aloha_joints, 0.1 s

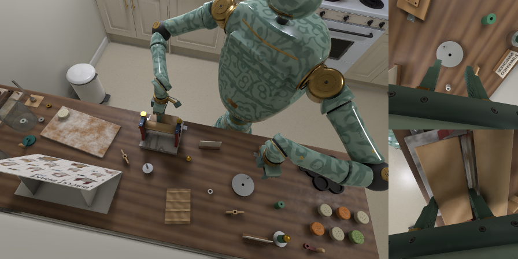R joints 51 48 -74 109 79 -86 -44, 419 -200 95, 18 12 -98, 76 62 21, 55. L joints 55 73 -65 138 116 -119 -114, 279 309 216, -6 9 -99, 60 80 4, 44. Torso joints 468. Base. Camera 709 300 1014, -36 -33 -87, -76 64 8
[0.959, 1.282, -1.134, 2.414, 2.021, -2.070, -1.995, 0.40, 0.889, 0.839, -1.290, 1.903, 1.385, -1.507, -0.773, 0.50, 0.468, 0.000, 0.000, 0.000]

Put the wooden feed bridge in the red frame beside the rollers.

[0.959, 1.281, -1.134, 2.413, 2.021, -2.070, -1.995, 0.40, 0.877, 0.832, -1.292, 1.886, 1.368, -1.489, -0.786, 0.41, 0.468, 0.000, 0.000, 0.000]
